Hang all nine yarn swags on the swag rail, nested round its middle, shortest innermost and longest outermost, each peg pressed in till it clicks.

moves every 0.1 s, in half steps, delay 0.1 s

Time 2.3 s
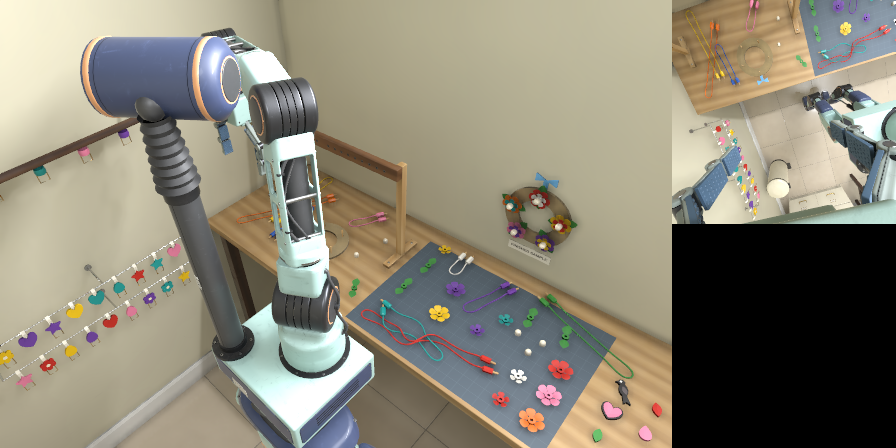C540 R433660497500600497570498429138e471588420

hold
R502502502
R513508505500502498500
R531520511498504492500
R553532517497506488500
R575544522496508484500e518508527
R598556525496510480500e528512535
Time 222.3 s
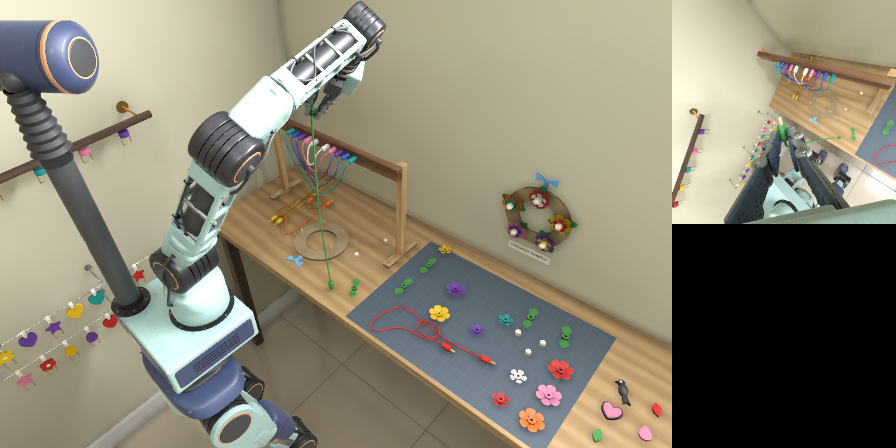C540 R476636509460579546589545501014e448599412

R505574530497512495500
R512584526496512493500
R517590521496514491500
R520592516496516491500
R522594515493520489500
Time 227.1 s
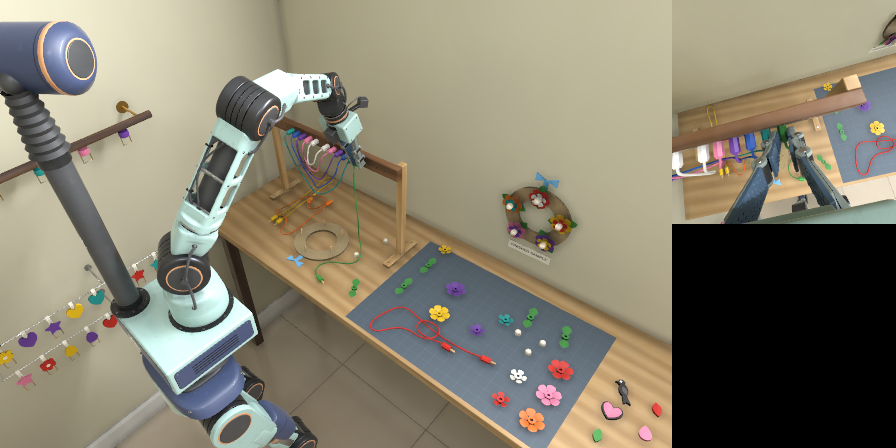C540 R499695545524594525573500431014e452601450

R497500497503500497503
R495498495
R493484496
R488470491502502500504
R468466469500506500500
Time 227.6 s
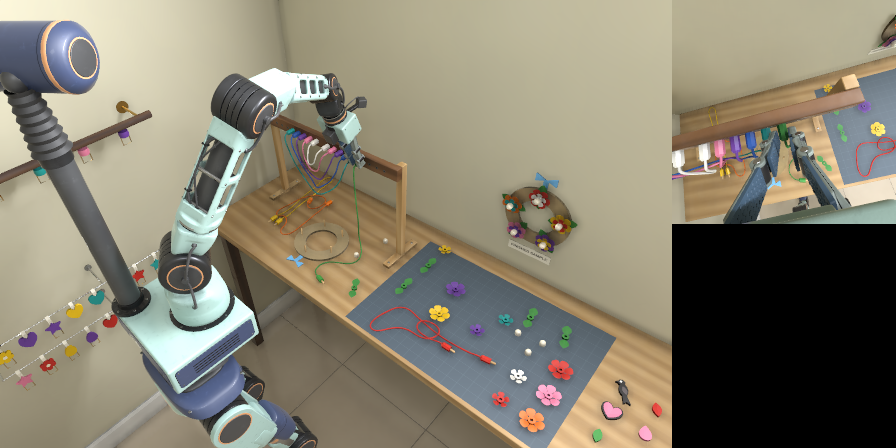C540 R499693544526593527572500431018e448598448

R449476448500512502500e436464466
R448526446501530504500e449474483
R463580457500550508500
R480614476501560512500
R488626484501564512500
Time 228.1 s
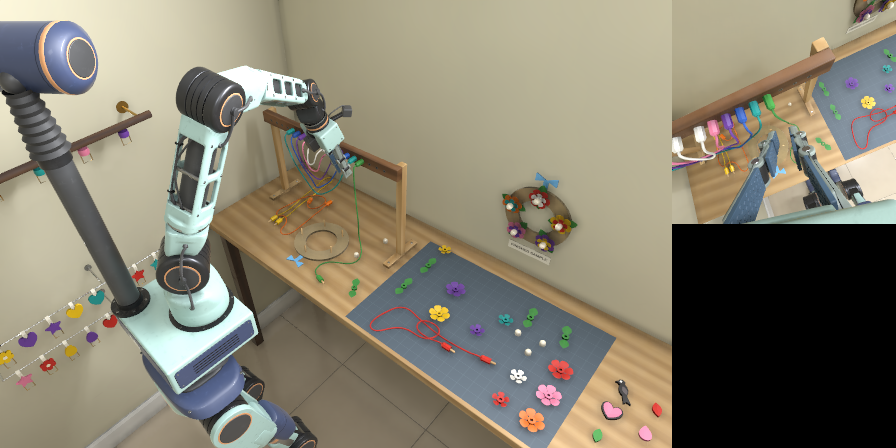C540 R488700532529594520550503414021e439594448

R493626487500566510500
R491626488500568510500e542544574
R486622485503572512500e538548573
R480612478503576512500e528546567
R473596471503576512500e520542559
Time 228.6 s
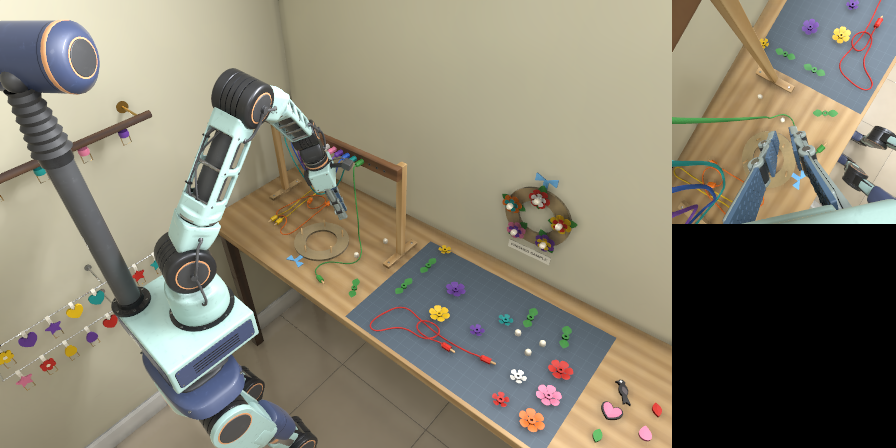C540 R485733528526596503489506401021e449605467

R467584467503578512500e515536548
R462568462503578512500
R457558459501576512500
R455556459500566510500
R458558461502554508500
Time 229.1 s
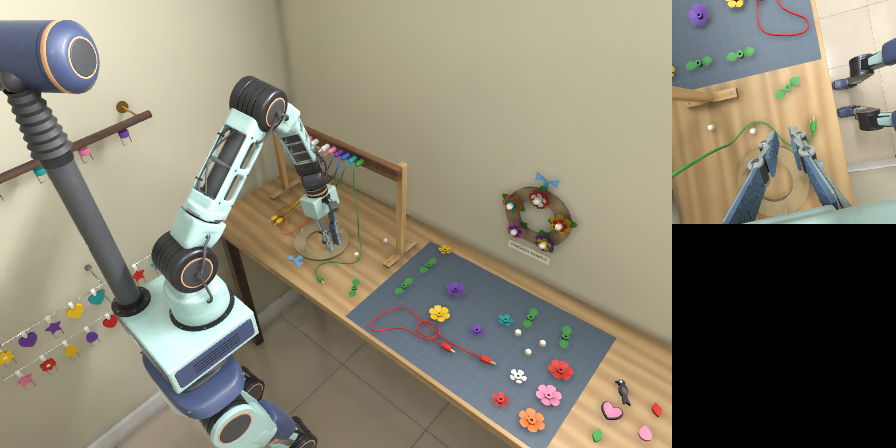C540 R475753518513599489426502433021e452613477

R465558465501534506500
R473554471501516504500
R478546478500506502500e507522519
R486534485
R492518492
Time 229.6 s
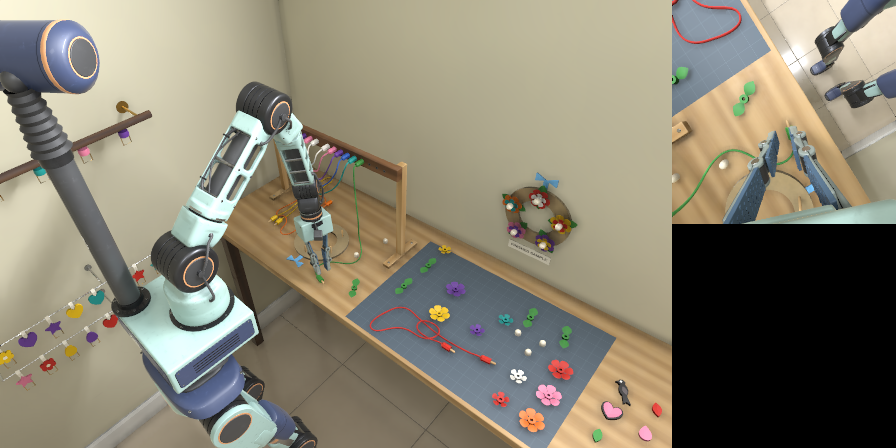C540 R467768510507599488413500451021e453619483

hold
R500500500
hold
hold
R490508511500496500500
R480516521500492500500
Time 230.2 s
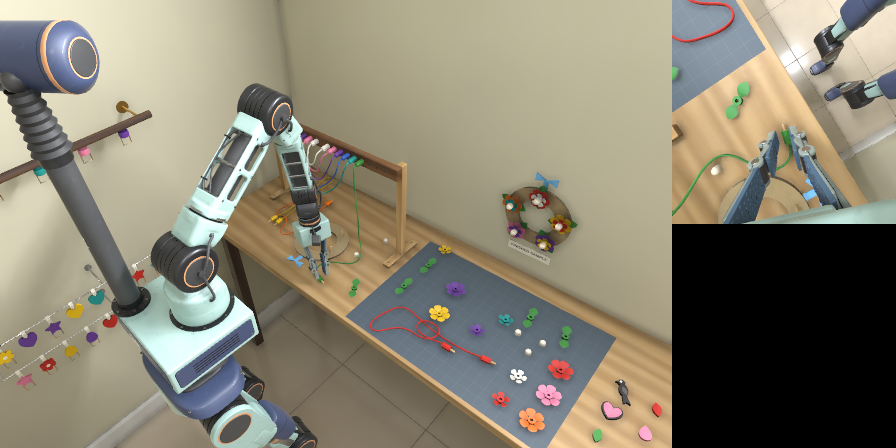C540 R466769510507599488413500451021e452619485

R484520518
R494518508
R500518500
R500520500
R500520500
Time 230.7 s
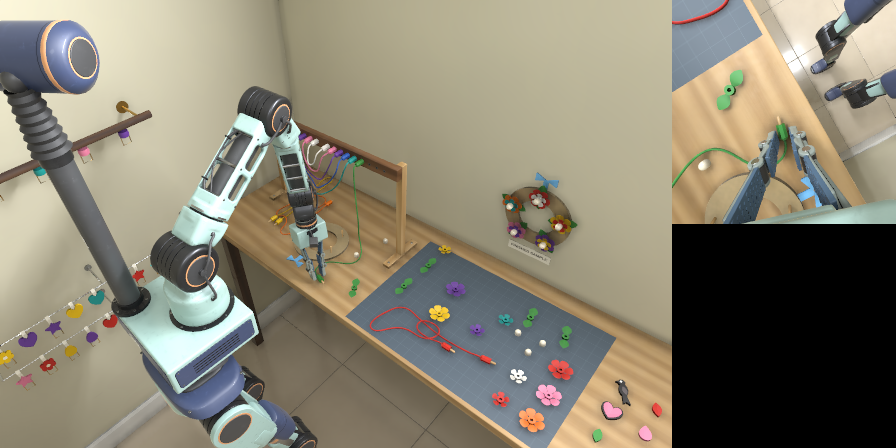C540 R464774512507599488415500448021e451624489

R500518500e492512518
R500512500
R500510500500500500490
R500510500500500500490
R500510500500500500490
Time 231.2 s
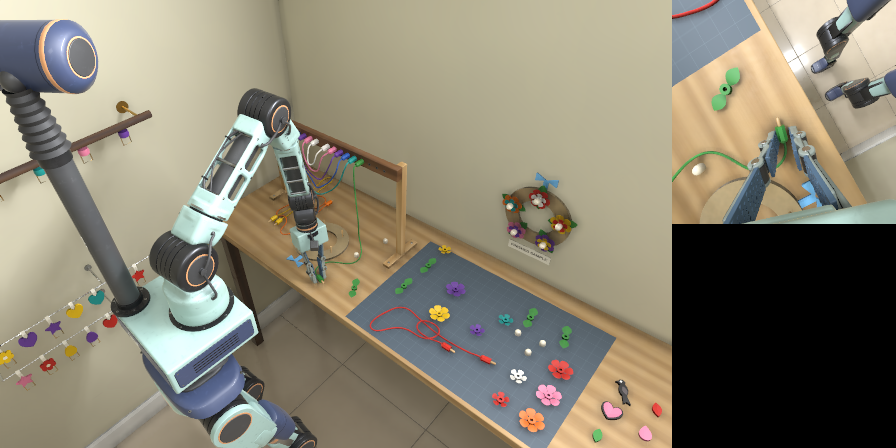C540 R464776512507599488415500448021e451625491

hold
hold
hold
hold
R502508501500500498493
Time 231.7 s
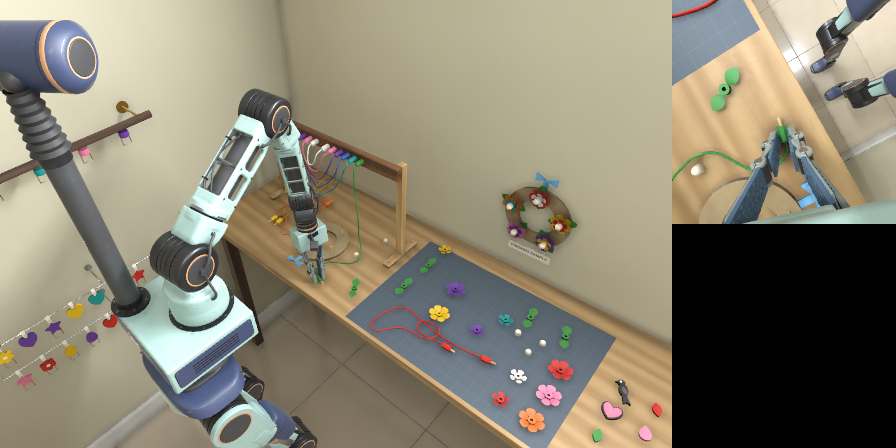C540 R464777512507599488415500448015e451625491

R502508501500500500493
R502508501500500500493
hold
hold
R502492500
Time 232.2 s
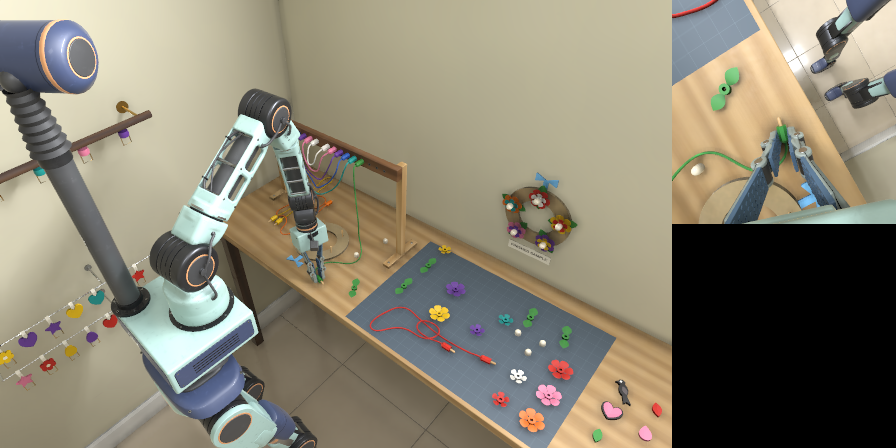C540 R464777512507599488415500448014e451625491

R502476500
R502454500500496500500
R504438499500492500500
R510422498500478500500
R518406498500464500500
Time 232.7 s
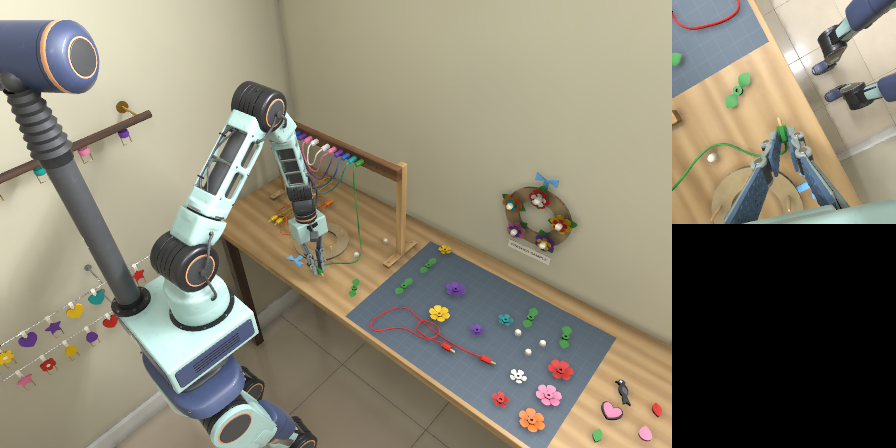C540 R465763512508599489419500441014e448615483

R524394498500452500500e495440417
R527390500498444500500e492444414
R523390509498440500500e481450420
R513392520498440500500e474458432
R503390532498438500500e470462441
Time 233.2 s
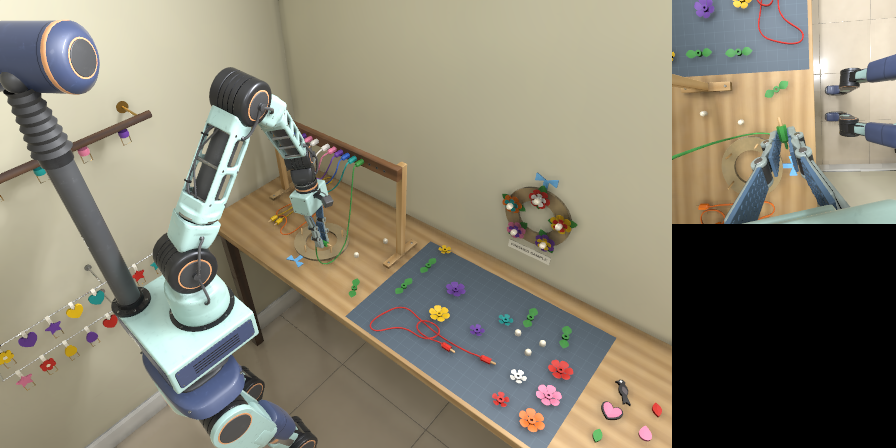C540 R470734514513599495459500409014e444600461

R495394540500440500500e471470455
R489398550500440500500e473476465
R483400557500440500500e478484476
R479404560498440500500
R481408558500444500500
